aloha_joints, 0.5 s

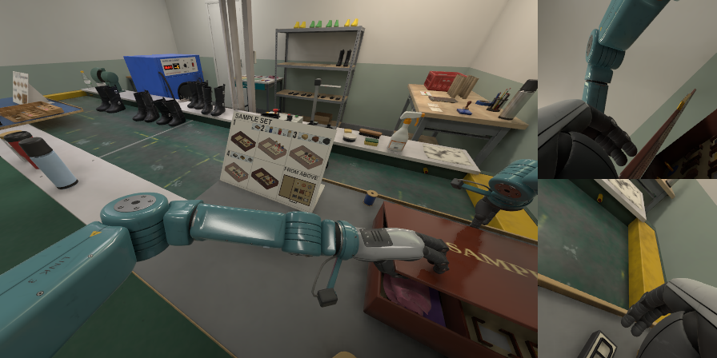R joints -44 128 7 76 87 -43 79, 506 -619 60, -12 -3 -99, 53 -85 -4, 61, tips 15 9 125, 21 85 125, 4 85 125. L joints 83 2 -94 98 46 -4 28, 320 -269 166, -6 -73 -68, 6 68 -73, 35, tips 16 -22 124, 21 -73 125, 4 -73 125. Torso joints 292. Base. Head 0 37. Camera 161 0 490, 80 0 -60, 0 -100 0
[1.445, 0.035, -1.635, 1.718, 0.803, -0.078, 0.497, 0.37, 0.016, -0.022, 0.124, 0.021, -0.073, 0.125, 0.004, -0.073, 0.125, -0.768, 2.236, 0.116, 1.322, 1.517, -0.742, 1.380, 0.64, 0.015, 0.009, 0.125, 0.021, 0.085, 0.125, 0.004, 0.085, 0.125, 0.292, 0.000, 0.000, 0.000, 0.001, 0.649]

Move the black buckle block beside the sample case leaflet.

[1.448, 0.033, -1.635, 1.718, 0.804, -0.081, 0.498, 0.36, 0.015, -0.023, 0.124, 0.021, -0.073, 0.125, 0.004, -0.073, 0.125, -0.809, 2.254, 0.102, 1.312, 1.521, -0.702, 1.408, 0.64, 0.015, 0.008, 0.124, 0.021, 0.085, 0.125, 0.004, 0.085, 0.125, 0.292, 0.000, 0.000, 0.001, 0.003, 0.648]
